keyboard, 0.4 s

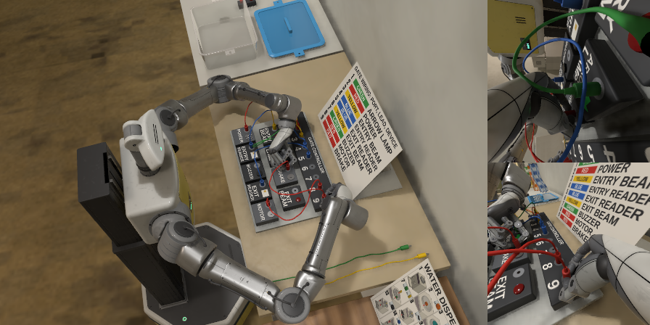R 100 1534 838, -56 79 26, 47 4 88, 2, tips 18 38 121, 20 63 123, 7 49 68, -12 47 60. L -24 1528 977, 38 65 -66, 85 4 53, 2, tips 18 -38 122, 19 -63 123, 7 -49 68, -11 -47 60. Base. Camera 2399, -10 83 55, 99 13 0

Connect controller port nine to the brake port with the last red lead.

R> r2 z6 thumb -1 -5 0 index 0 5 0 L> r2 w1 z5 thumb -1 5 0 index -1 -4 0
